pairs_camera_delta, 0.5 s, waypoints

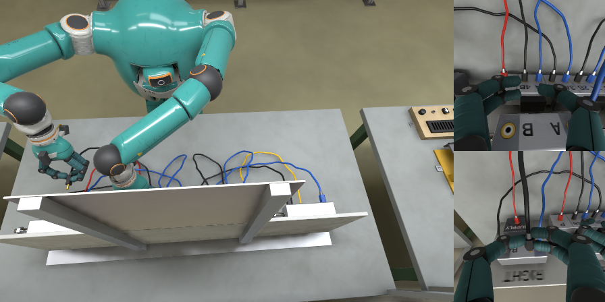R -435 76 727, 0 72 69, 100 -4 4, 8, tips 0 -14 129, 12 9 130, -12 14 131. L -251 151 785, 5 56 83, 100 -10 0, 23, tips 0 21 130, 12 -20 131, -12 -19 131. Base. Camera 931, 3 -44 -90

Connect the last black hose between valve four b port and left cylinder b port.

R: position x=+66 y=-5 z=-11 rotation rx=+0.6 ry=-0.2 rz=-0.5 grip=-8 thumb thumb_x=+0 thumb_y=+14 thumb_z=-9 index index_x=+0 index_y=-11 index_z=-7 middle middle_x=+0 middle_y=-14 middle_z=-8 | L: position x=+41 y=-96 z=-50 rotation rx=-5.4 ry=-4.6 rz=-8.1 grip=+1 thumb thumb_x=+0 thumb_y=+0 thumb_z=+0 index index_x=+0 index_y=-1 index_z=+0 middle middle_x=+0 middle_y=-1 middle_z=-1 | base forward=+0 left=+0 turn_left=+0.0
